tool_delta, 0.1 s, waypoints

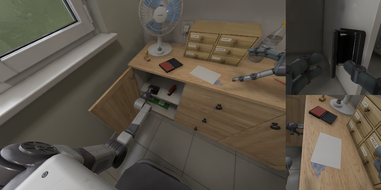R 412 318 353, -51 51 69, 59 -38 71, 126, tips 0 -75 146, 12 74 147, -12 74 147. L -21 743 585, 40 36 84, -16 93 -33, 32, tips 0 25 145, 12 -24 146, -12 -24 146. Camera 1258, -11 80 59, 99 13 0

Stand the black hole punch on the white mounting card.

R500500500500500500500i500500500m500500500 L501502536496499500494t500496499i500504500m500504500
